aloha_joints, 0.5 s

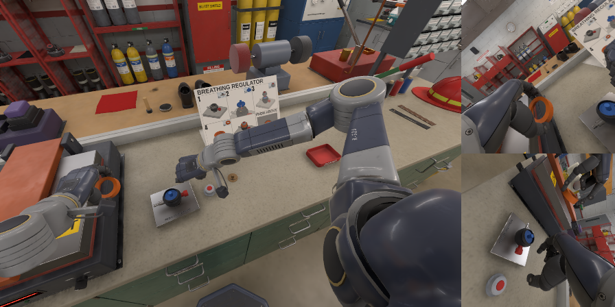R joints 36 95 -114 102 67 -24 -6, 497 -39 127, 40 -6 -91, 16 99 1, 33, tips 15 14 124, 15 80 125, 6 44 73, -10 41 63, -22 39 58. L joints 67 97 -107 128 18 -49 92, 488 189 222, 40 -7 -91, -91 11 -41, 53, tips 14 -12 124, 23 -79 125, 6 -79 126, -10 -43 56, -22 -42 51. Torso joints 672. Base. Head -22 47. Camera 107 -29 653, 63 -26 -73, -38 -93 0
[1.162, 1.701, -1.876, 2.233, 0.306, -0.859, 1.598, 0.55, 0.014, -0.012, 0.124, 0.023, -0.079, 0.125, 0.006, -0.079, 0.126, -0.010, -0.043, 0.056, -0.022, -0.042, 0.051, 0.622, 1.656, -1.989, 1.785, 1.176, -0.424, -0.102, 0.34, 0.015, 0.014, 0.124, 0.015, 0.080, 0.125, 0.006, 0.044, 0.073, -0.010, 0.041, 0.063, -0.022, 0.039, 0.058, 0.672, 0.000, 0.000, 0.000, -0.385, 0.822]

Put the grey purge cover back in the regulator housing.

[1.161, 1.701, -1.876, 2.232, 0.307, -0.859, 1.598, 0.39, 0.015, -0.032, 0.121, 0.022, -0.070, 0.124, 0.006, -0.068, 0.124, -0.010, -0.042, 0.056, -0.022, -0.042, 0.051, 0.771, 1.500, -2.052, 1.774, 0.955, -0.422, -0.013, 0.35, 0.015, 0.013, 0.125, 0.015, 0.080, 0.125, 0.006, 0.044, 0.074, -0.010, 0.041, 0.065, -0.021, 0.039, 0.059, 0.672, 0.000, 0.000, 0.000, -0.385, 0.821]
